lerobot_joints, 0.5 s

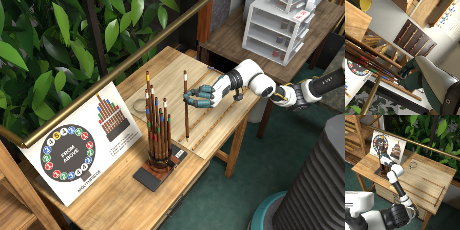R joints 15 25 124 28 -46 -83, 580 -295 375, 92 -39 -6, 39 92 1, 4, tips 15 38 125, 23 57 125, 6 57 125, -10 43 56, -22 42 51. Torso joints 360. Base. Camera 832 391 1136, -18 -62 -76, -96 28 0
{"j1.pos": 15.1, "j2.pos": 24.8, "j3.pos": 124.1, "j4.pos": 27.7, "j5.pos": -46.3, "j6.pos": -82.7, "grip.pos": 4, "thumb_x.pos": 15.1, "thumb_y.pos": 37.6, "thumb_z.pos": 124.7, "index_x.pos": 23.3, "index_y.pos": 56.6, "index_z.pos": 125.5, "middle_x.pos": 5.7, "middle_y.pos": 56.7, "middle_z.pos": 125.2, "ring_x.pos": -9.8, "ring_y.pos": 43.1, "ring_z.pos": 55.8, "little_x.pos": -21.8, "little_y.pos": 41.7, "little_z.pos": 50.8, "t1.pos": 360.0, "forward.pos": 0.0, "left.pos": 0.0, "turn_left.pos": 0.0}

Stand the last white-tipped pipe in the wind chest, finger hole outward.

{"j1.pos": 15.2, "j2.pos": 24.6, "j3.pos": 124.2, "j4.pos": 27.7, "j5.pos": -46.5, "j6.pos": -82.9, "grip.pos": 0, "thumb_x.pos": 16.1, "thumb_y.pos": 52.6, "thumb_z.pos": 118.7, "index_x.pos": 21.9, "index_y.pos": 48.9, "index_z.pos": 122.7, "middle_x.pos": 5.9, "middle_y.pos": 49.7, "middle_z.pos": 122.4, "ring_x.pos": -9.9, "ring_y.pos": 43.4, "ring_z.pos": 55.6, "little_x.pos": -21.1, "little_y.pos": 40.9, "little_z.pos": 51.5, "t1.pos": 360.0, "forward.pos": -7.8, "left.pos": 13.2, "turn_left.pos": 1.8}
